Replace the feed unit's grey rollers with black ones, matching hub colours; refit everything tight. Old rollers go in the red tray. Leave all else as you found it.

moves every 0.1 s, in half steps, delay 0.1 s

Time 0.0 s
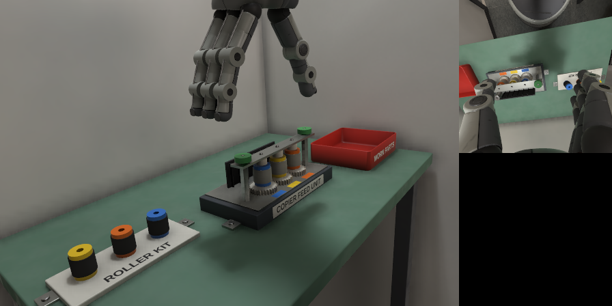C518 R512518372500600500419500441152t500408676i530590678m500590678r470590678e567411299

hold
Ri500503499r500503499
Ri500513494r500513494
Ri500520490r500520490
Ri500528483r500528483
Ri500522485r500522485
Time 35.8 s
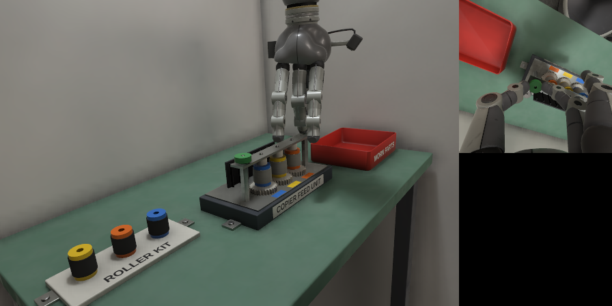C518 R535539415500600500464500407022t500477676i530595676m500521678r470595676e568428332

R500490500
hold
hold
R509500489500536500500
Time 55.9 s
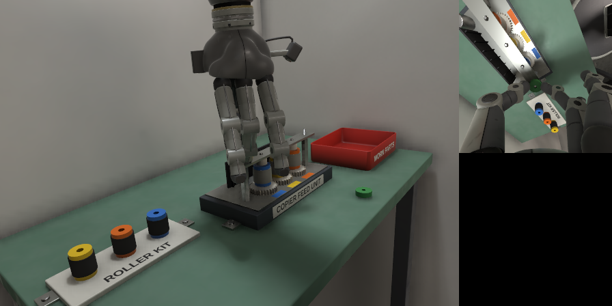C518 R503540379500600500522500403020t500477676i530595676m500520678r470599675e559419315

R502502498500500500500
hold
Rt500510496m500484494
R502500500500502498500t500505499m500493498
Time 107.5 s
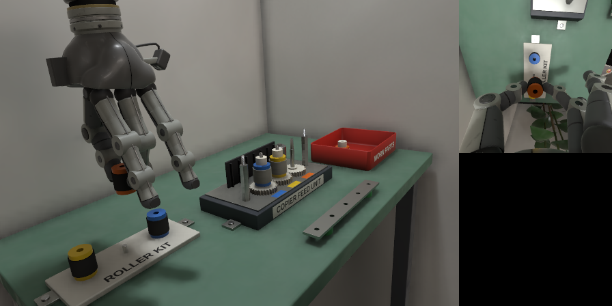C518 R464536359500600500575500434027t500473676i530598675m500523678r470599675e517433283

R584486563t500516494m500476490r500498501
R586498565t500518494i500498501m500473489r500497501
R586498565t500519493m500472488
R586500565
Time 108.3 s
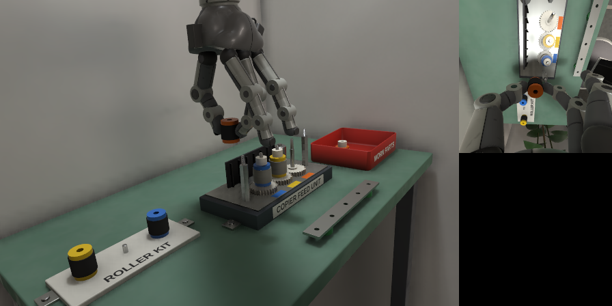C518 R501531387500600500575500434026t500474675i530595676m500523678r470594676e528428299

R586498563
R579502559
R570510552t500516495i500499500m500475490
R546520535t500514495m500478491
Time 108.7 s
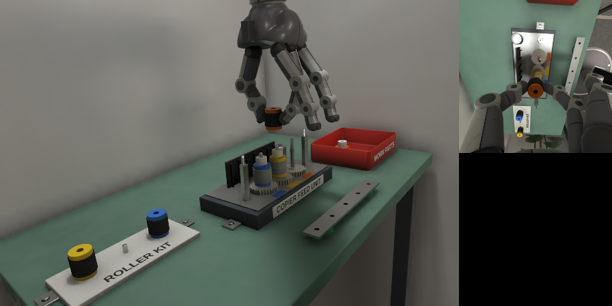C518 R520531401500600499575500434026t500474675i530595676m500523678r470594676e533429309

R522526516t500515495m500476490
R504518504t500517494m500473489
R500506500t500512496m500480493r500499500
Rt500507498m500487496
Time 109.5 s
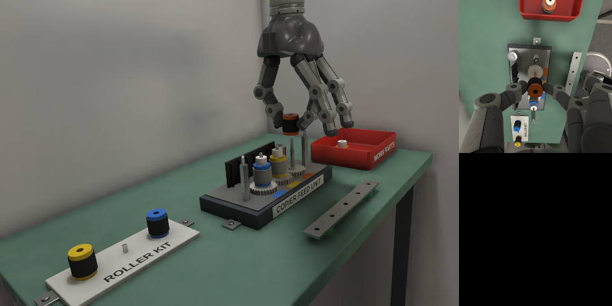C518 R527536406500600500575500434027t500473676i530594676m500523678r470594676e533432314

R502520500
R500524500
R498534500
R500544500
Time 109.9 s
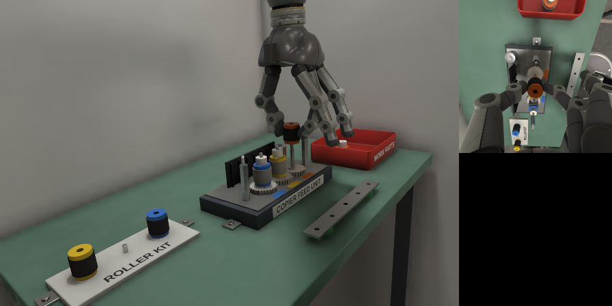C518 R527541406500600500575500434027t500473676i530594676m500523678r470594676e532433315

R500548500
R500544500
R500532500
R502518500
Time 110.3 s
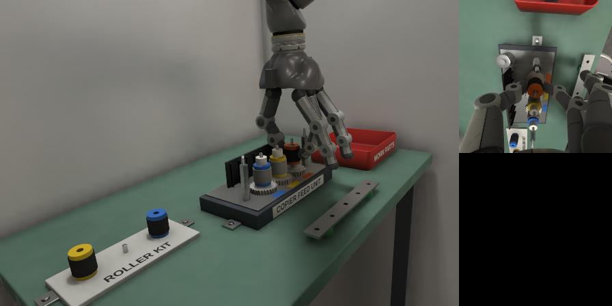C518 R527551406500600499575499434027t500473676i530594676m500523678r470594676e530437318

R502508500
hold
Rt500510497i500501500m500484494
Rt500512496m500481493
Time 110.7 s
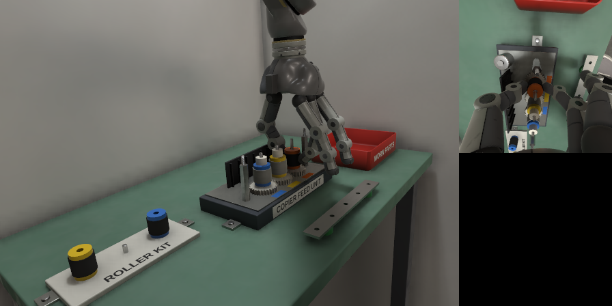C518 R527552406500600500575500434026t500473676i530594676m500523678r470594676e530438319

Rt500510497m500485495
Rt500503499i500499500m500495499
Rt500499500m500501500
Rt500498500m500502500
Rt500497500m500503500
Rt500496500m500504500
Rt500496500i500502499m500505500r500502499
Rt500498500i500510495r500510495
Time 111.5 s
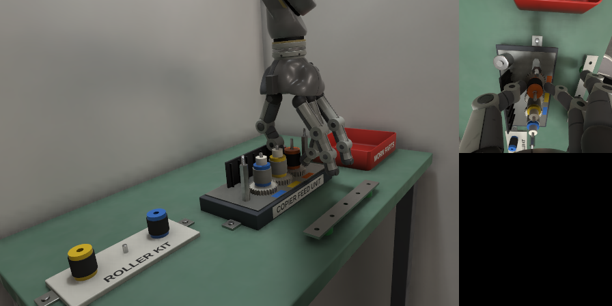C518 R527553406500600500575500434035t500469676i530594676m500527678r470594676e530438319

R500496500i500516492m500502500r500519490
R500482500i500522488r500520488
R500462500i500516490r500516489
R502436502i500513490r500510492
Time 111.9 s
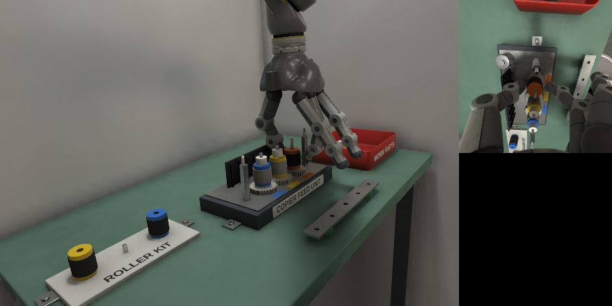C518 R527550406500600500575500434039t500468676i530614666m500530678r470613666e530437318

R509422509i500505496r500509493
R536440530498500498500r500506495
R563466555i500505496
R578490567498500498500i500505496
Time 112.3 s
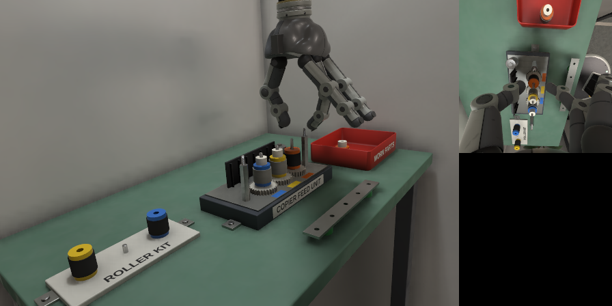C518 R533536411501600500575499433039t500468676i530620661m500530678r470623658e534433317

R581500569498500498500i500504496r500501499
R581506569498500498500
R578514567498500498500i500503497
R565532555500500498500
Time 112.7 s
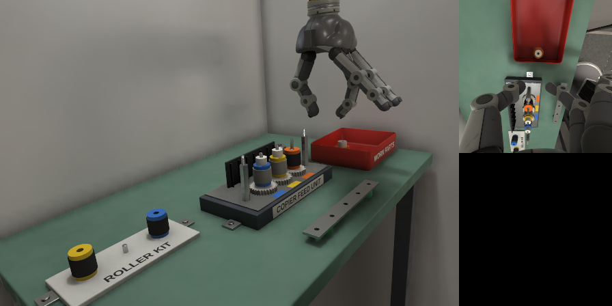C518 R550536427503600497575496434039t500468676i530621660m500530678r470624657e540440331

R549548541500500498500i500503497
R525548523i500503497
R509538507
R500520500i500503497
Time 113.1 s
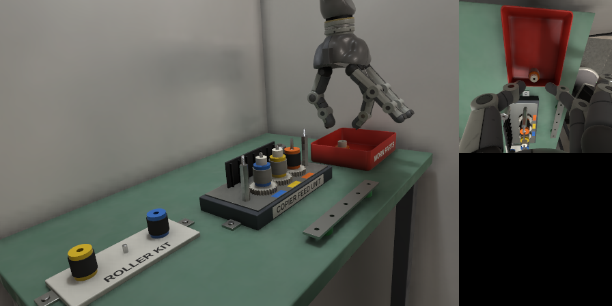C518 R559546434503600496575495434039t500468676i530620661m500530678r470625657e545449342

hold
hold
Ri500503497
R500500498t500504500i500506495m500496500
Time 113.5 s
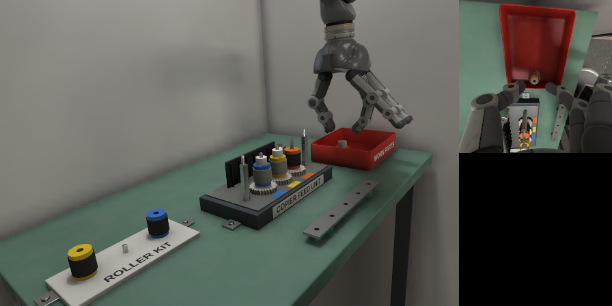C518 R559547434503600496575495434039t500468676i530619662m500530678r470625657e545450343

R500510500t500504499i500505495m500493498r500499501
R500520500t500503500i500506495m500497500r500500499
R500528500t500505499i500503497m500492498r500498501
R500530500t500512497i500499500m500483495r500494505
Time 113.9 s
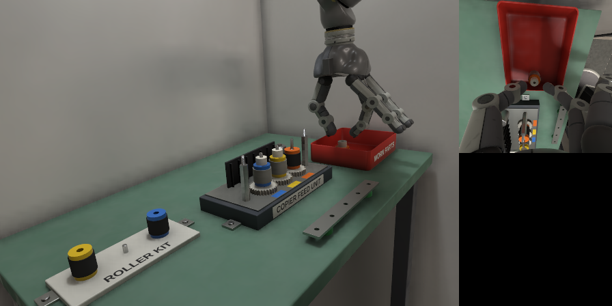C518 R559550434504600496575495434031t500471675i530621660m500525677r470624658e544451343

R500522500t500502500i500503497m500497500r500501500
R500514500t500497501i500503497m500506502r500503498
Ri500503497m500511504r500503497
R500502500t500496501i500503497m500507502
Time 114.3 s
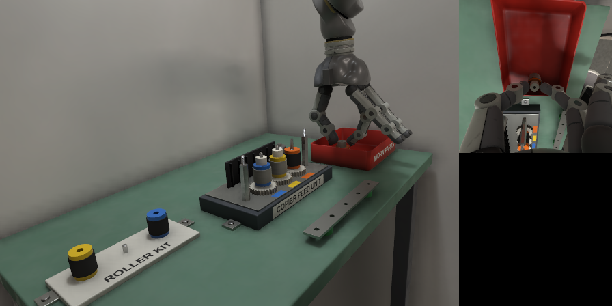C518 R559555434504600496575495434024t500475675i530619662m500521677r470625657e544453344

Ri500506494r500501499
Rm500501500r500503497
Rr500503497
R498500500r500505496
R498500498r500503497
hold
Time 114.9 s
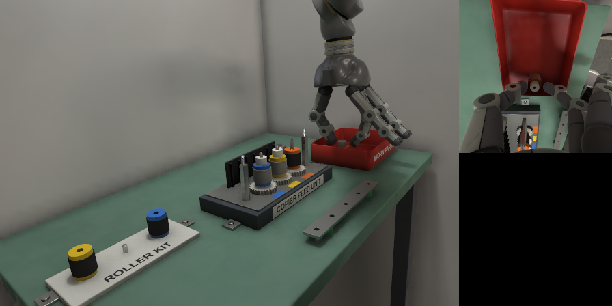C518 R559555434503600497575495434030t500472676i530619662m500526678r470620661e544453344

Rr500504496
Rr500503497
hold
Rt500504500m500495500r500504496
hold
Rt500504500m500495500
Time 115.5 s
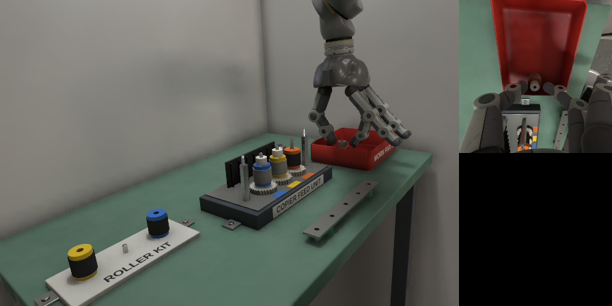C518 R559555434503600497575495434029t500473676i530619662m500525678r470620662e544453344

Rt500504500m500494500
Rt500504500m500495500
Rt500504501m500494500
Rt500501500m500498499
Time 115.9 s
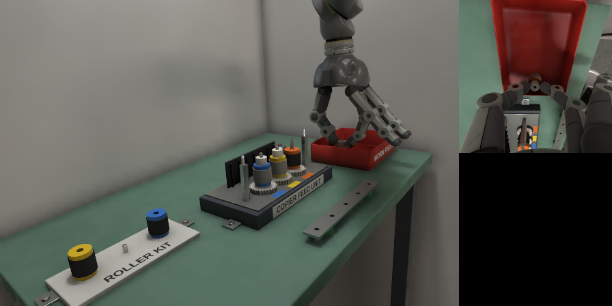C518 R559555434503600497575495434018t500478676i530619662m500518678r470620661e544453344

Rt500503499i500505496m500493497r500504496
Rt500507496i500501499m500487494r500501500
Rt500511496i500497503m500482493r500496503
Rt500511496i500493506r500493505
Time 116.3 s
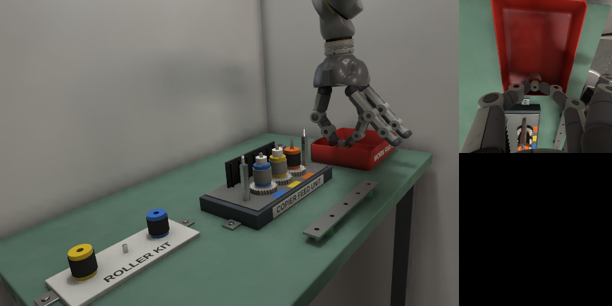C518 R559555434503600497575495434015t500479676i530620661m500516678r470619662e544453344

Ri500493505m500484494r500492506
R500498500i500493505r500492505
R500484500i500496503r500492505
R498464500r500492505
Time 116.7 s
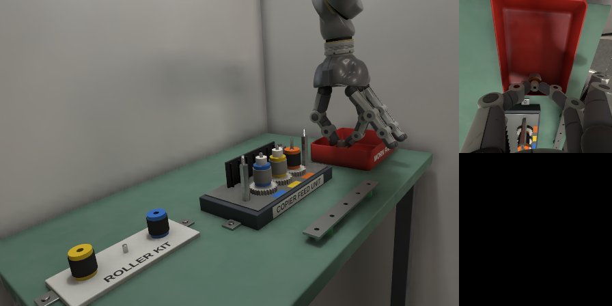C518 R559555434503600497575495434013t500479675i530609670m500515678r470611668e544453344

R493442495i500501499r500492505
R486428487r500492504
R469430471
R449442456i500497502
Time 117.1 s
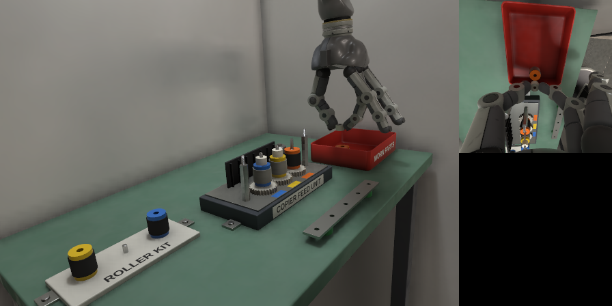C518 R557543433503600497575495434013t500479675i530608670m500515678r470601674e544447340

R433464443i500495503r500496502
R426482438
R426494436i500498501
R426500438i500498501
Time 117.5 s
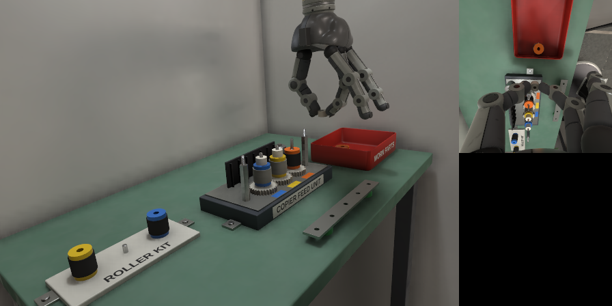C518 R544534421503600497575496434013t500479675i530604673m500515678r470596676e538438328

R433504443
R442510450
R464520468
R484524486i500498501
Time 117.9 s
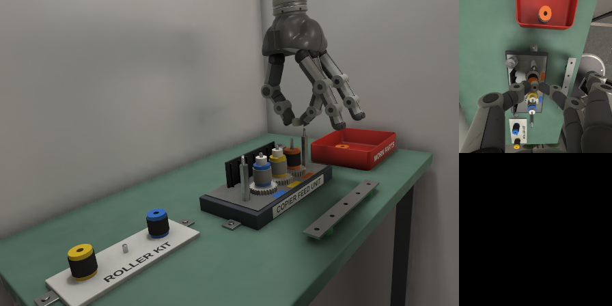C518 R529535408504600497575495433013t500479675i530602673m500515678r470595676e532434317

R496516498
R498506500
hold
hold
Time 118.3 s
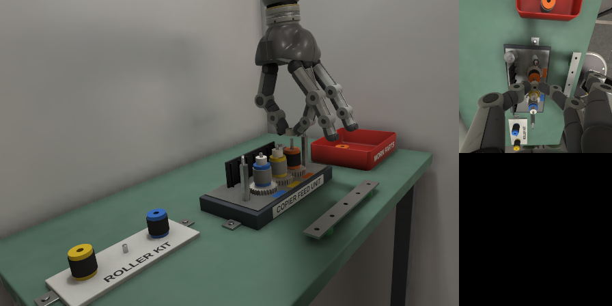C518 R527539406504600497575495434013t500479675i530601674m500515678r470595676e531435317

R502508498
R502516496
R500520498
R500522500
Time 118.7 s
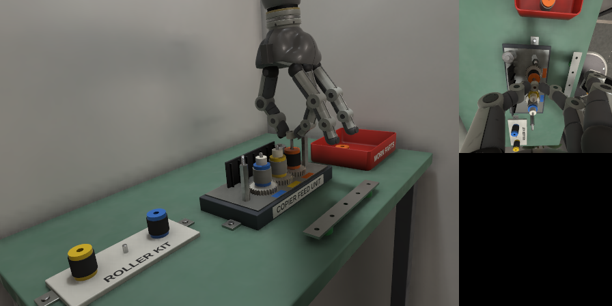C518 R527541406503600496575495434013t500479675i530601674m500515678r470595676e531435317

R500522500
R500518500
R500510498
hold
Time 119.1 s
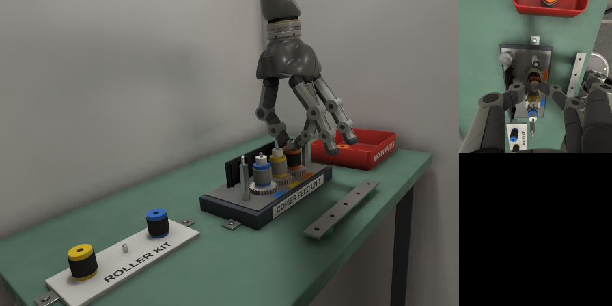C518 R527545406504600497575495434013t500479675i530601674m500516678r470595676e530437318

hold
Rt500508497i500499500m500488496
Rt500503499m500496499
Rt500499500i500501500m500501500
Rt500498500i500501500m500502500
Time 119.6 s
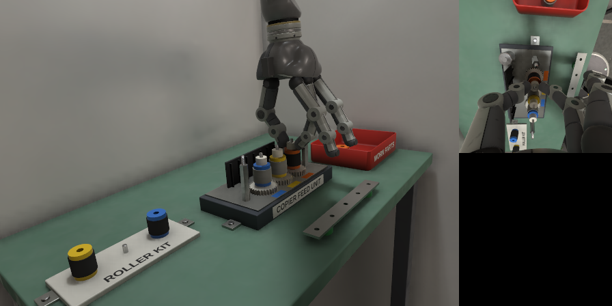C518 R527545406503600497575495434014t500479675i530600674m500516678r470595676e530437318

Rt500496500m500503500
Rt500497500
R500500500
Rt500501500i500510494m500503500r500512493
R500498500t500501500i500513492r500517491
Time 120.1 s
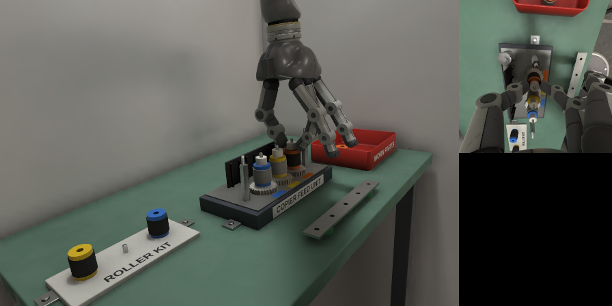C518 R527546406503600497575495434021t500475675i530601674m500519678r470595676e529437318

R500494500t500500501i500513491r500523486
R500488500t500499500i500509493r500517488
R500486500i500506495m500501500r500510492
R500488500i500508494r500505496
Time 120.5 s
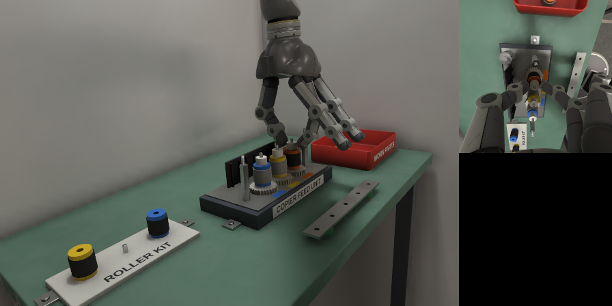C518 R527544406504600497575495434023t500476676i530612667m500522678r470618663e530437317

Ri500507495
R500498502r500505496
Ri500505495r500504497
Ri500506494
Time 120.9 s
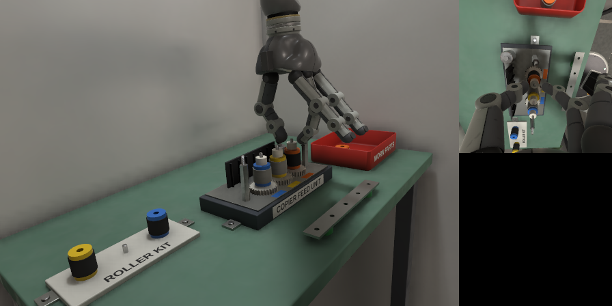C518 R527543406503600497575495434024t500475675i530618663m500522678r470622659e530436317

Rt500503500i500506495m500496500
Rt500504500m500495500
Rm500495500
Rt500504501m500495500
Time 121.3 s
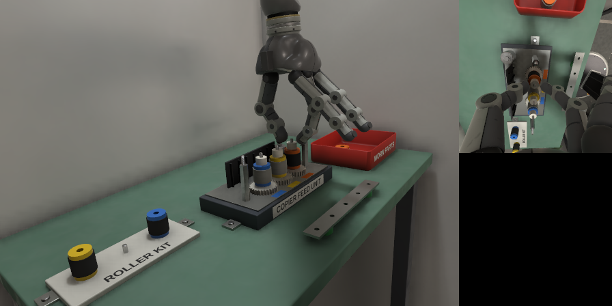C518 R527543406504600497575495434020t500477675i530625657m500520678r470624657e530436317

Rt500504500m500495500
Rt500504500m500495500
Rt500505500m500495500
Rt500505500m500495500
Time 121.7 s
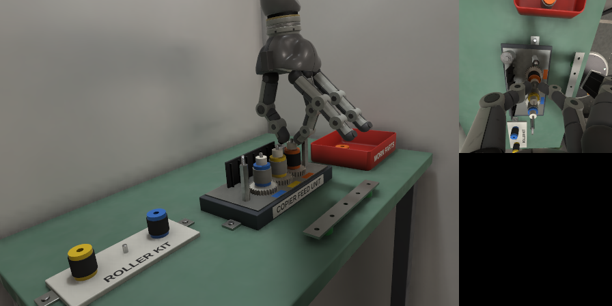C518 R527543406504600497575495434010t500481676i530625657m500514678r470624657e530436317

Rt500501500m500498499
Rt500504498i500498501m500492496r500498502
Rt500505498i500497502m500490496r500496503
Rt500505498i500498502r500495504
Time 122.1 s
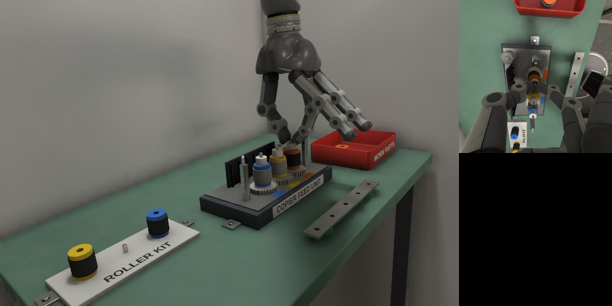C518 R527543406503600497575495434004t500484676i530624658m500511678r470624657e530436317

R500502500t500505499i500501499m500492498r500495504
R500506500i500502498m500491497r500497503
R500510500t500505498m500490496r500497503
R500516500t500506497i500497502m500489495r500497503
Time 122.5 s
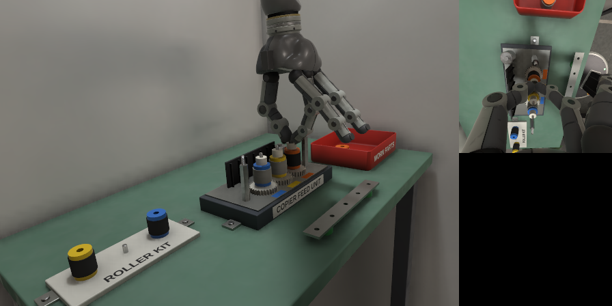C518 R527543406503600497575495434000t500486675i530620661m500509677r470619662e530436317

R498520500t500507497i500495504m500488495r500498501
R498524500i500495504m500487494r500500499
R498528500t500506498i500496503m500486494r500501499
R498532500t500507498i500497502m500485494
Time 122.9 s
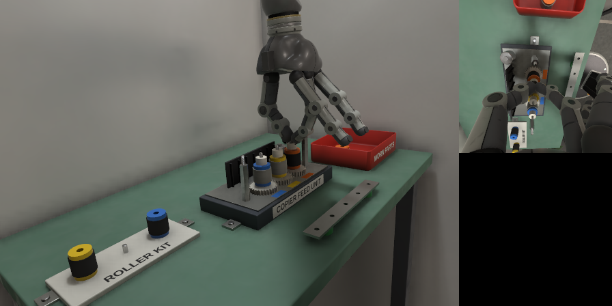C518 R527543406503600497575496433000t500488674i530616664m500509677r470614666e530436317

R500536500m500483493
Rt500508498i500498501m500481493
hold
Rt500509497i500499501m500479492r500503498
Rt500510496i500499501m500478490
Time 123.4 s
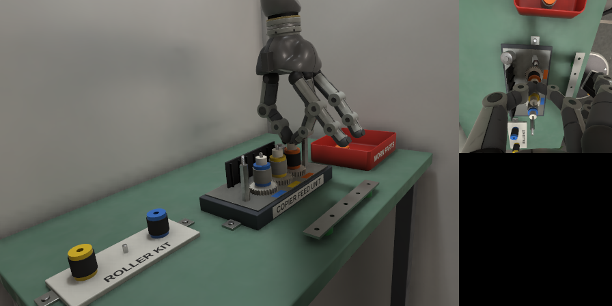C518 R527543406503600497575496434000t500488673i530612666m500510677r470615666e530437318

R500534500t500508497m500483493r500501499
R500528500t500503499m500494498r500499501
R500518500t500499500i500500499m500501500
R500510498t500497500m500502500r500499501
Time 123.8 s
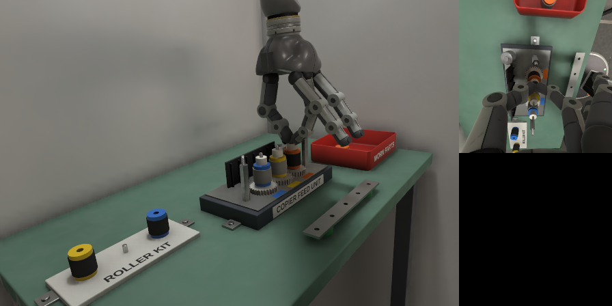C518 R527543406504600497575495434000t500488673i530612667m500511676r470616665e530437318

R502502498t500496501i500501499m500503501
R502498498t500495501m500505501
R500500500t500489502i500506496m500510501r500504497
R500506500t500487502i500508494r500507494
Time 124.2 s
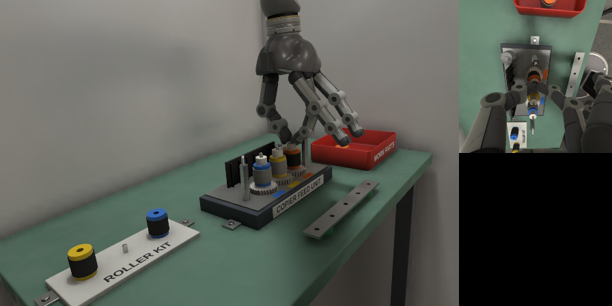C518 R527543406504600496575495434005t500485673i530612666m500513677r470615665e530436317

R500514500t500492502i500509494m500506501r500506495
R500514500t500497501i500507495m500503501r500505496e503502506
R500512500i500505496r500505496e503500506
Rr500505496
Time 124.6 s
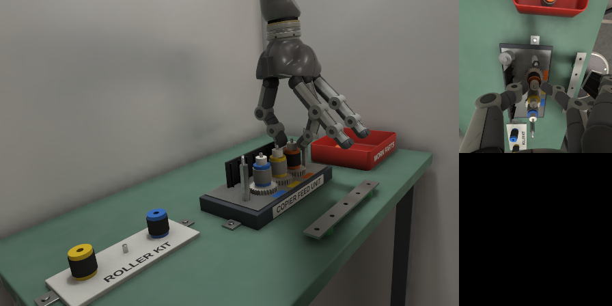C518 R527545406504600497575495434023t500475676i530623659m500522678r470620661e530437318

Ri500502498
Ri500503497
hold
Rt500504500i500502498m500496500
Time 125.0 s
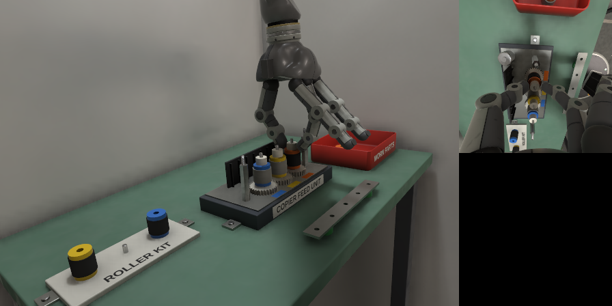C518 R527546406504600497575495434023t500475676i530622659m500522678r470624658e530437318

Rm500495500
Rt500504500m500495500
Rt500499500i500503497m500495500
Rt500499500m500495500
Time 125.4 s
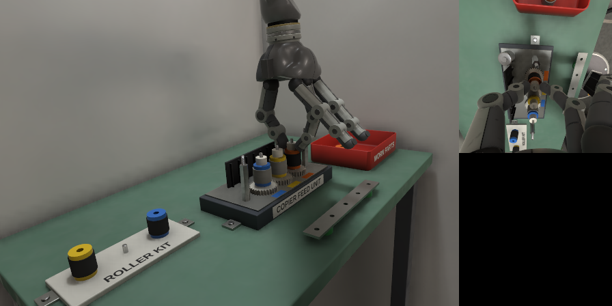C518 R527546406503600497575495434016t500478676i530621660m500518678r470624657e530437318

Rt500502500m500497499
Rt500507498i500501499m500491496r500497503
Rt500511496i500497502m500485493r500493506
Rt500512496i500493505m500483493r500493506
Ri500493505m500483493r500492506
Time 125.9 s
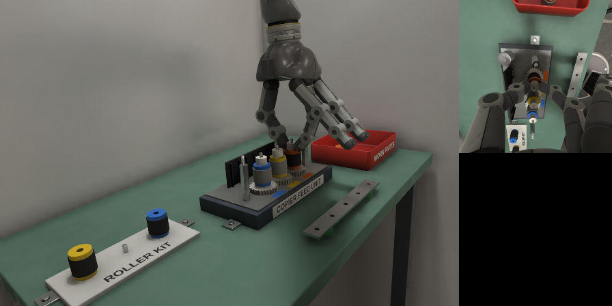C518 R527546406504600497575495434013t500479676i530619662m500515678r470622660e530437318

Ri500496503r500492506
R500498500i500499501r500492506
R500496500r500492505
Ri500501499r500492505
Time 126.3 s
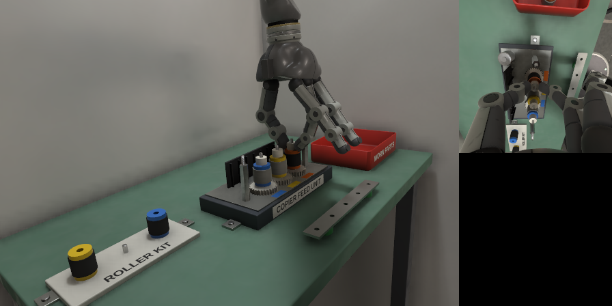C518 R527546406504600497575495434012t500480675i530607671m500515678r470612667e530437318

R500496500
Rr500493504
Ri500497502
Rt500508497i500497502m500487495r500497502
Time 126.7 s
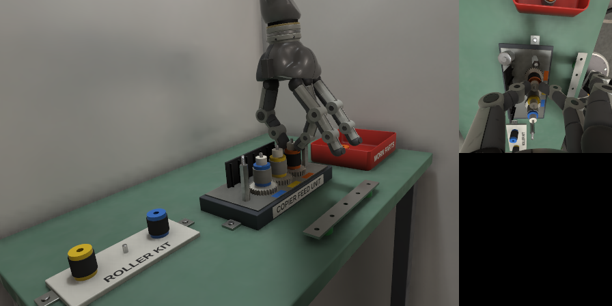C518 R527546406504600497575495434012t500480676i530608670m500515678r470604672e530437318

Rt500503499i500499501m500496498r500502499
Rt500499500i500502499m500501500r500504498
Rt500498500m500502500
Rt500497500m500503500
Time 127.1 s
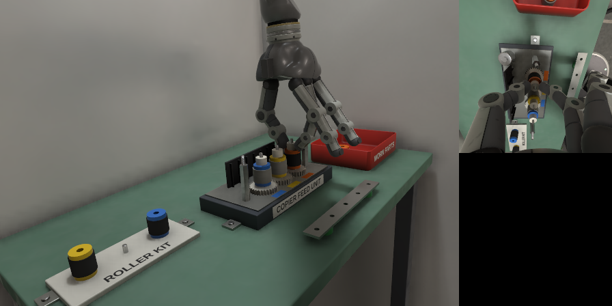C518 R527546406504600497575495434015t500479676i530607671m500517678r470603673e530437318

Rt500496500m500504500
Rt500488500i500505496m500513500r500510493
Rt500490500r500512492
Rt500493500i500513490r500512491
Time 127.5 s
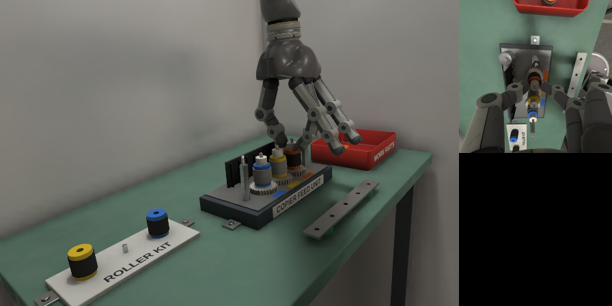C518 R527545406503600497575495434025t500474676i530609670m500522678r470606671e530437318

Rr500511491
Ri500512490r500505496
Ri500505496r500510491
R500498500i500505496r500508493
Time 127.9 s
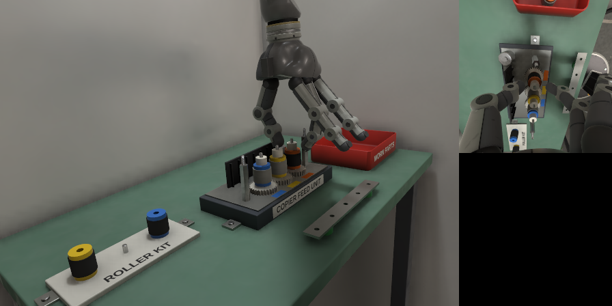C518 R527546406503600497575495434040t500467676i530620662m500531678r470617663e530437318

R498484496r500505496
R490474487i500504496r500504496
R472484465502500502500r500502498
R456504451504498504500
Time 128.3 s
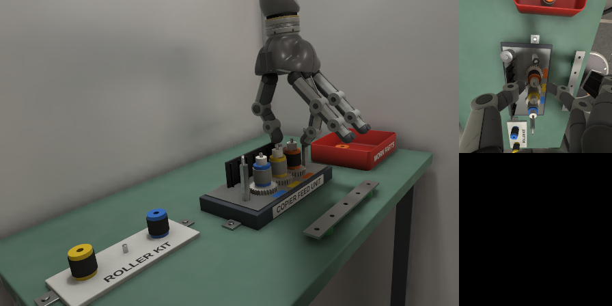C518 R526542405503600497575495434041t500467676i530624658m500531678r470624658e531435316

R466530464504498504500
R486548484502500504500
R498546496
R500530498
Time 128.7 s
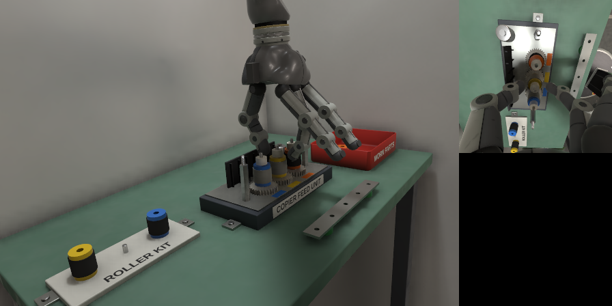C518 R519548397501600500575499434041t500467676i530624657m500531678r470625657e529433311

R502514500
hold
hold
hold
